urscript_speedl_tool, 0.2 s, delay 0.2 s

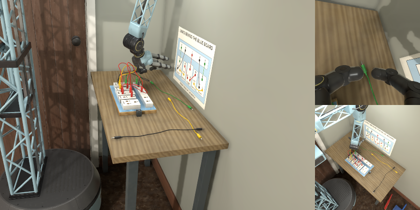R -11 527 1522, 31 72 62, 92 -39 0, 13, tips 0 -19 158, 30 125 157, 0 17 160, -30 125 157. Camera 616, 4 44 90, 100 -8 0

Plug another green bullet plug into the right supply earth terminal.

speedl(in_tool([-0.051, 0.015, 0.089, 0.62, 0.32, -0.01]), a=5)
rq_move(233)
set_thumb([0.000, 0.000, 0.000])
set_index([0.000, 0.000, 0.000])
set_middle([0.000, 0.000, 0.000])
set_ring([0.000, 0.000, 0.000])
